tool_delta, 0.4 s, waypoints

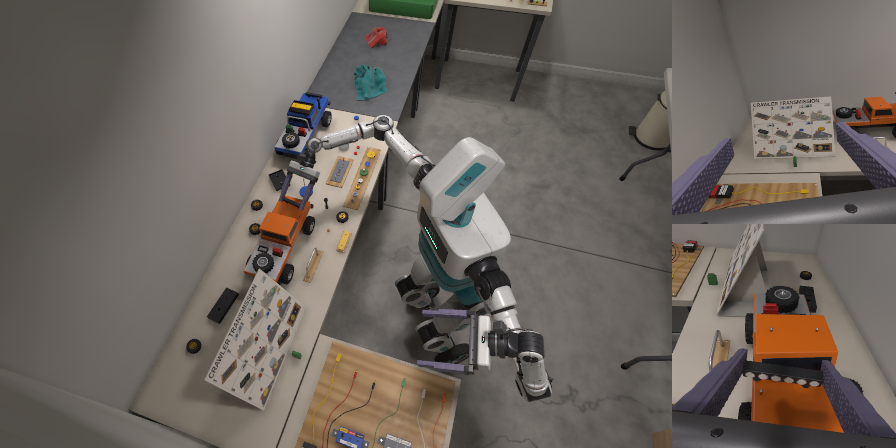R -283 1419 1042, -41 57 -71, -86 1 50, 91. L 164 1133 364, -93 29 20, 20 -1 98, 128. Base. Camera 2441, -6 84 55, 100 7 0

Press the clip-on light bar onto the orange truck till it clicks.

R437542485517501487490 L500500500500500500500 B500500500
